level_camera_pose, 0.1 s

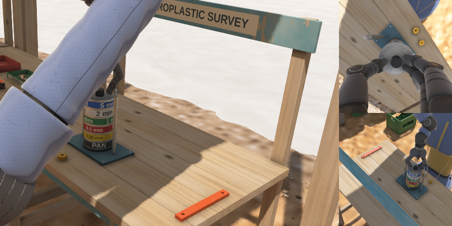R -198 423 1288, 0 100 0, -100 0 -1, 37, tips 0 -30 177, 15 29 178, -15 29 178. Base. Camera 652, 3 36 93, 100 -9 0
R450606572500600500400500499037t500500500i500500500m500500500 B500500500

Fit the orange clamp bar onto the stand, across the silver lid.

R451604572500600500400500499037m500501500
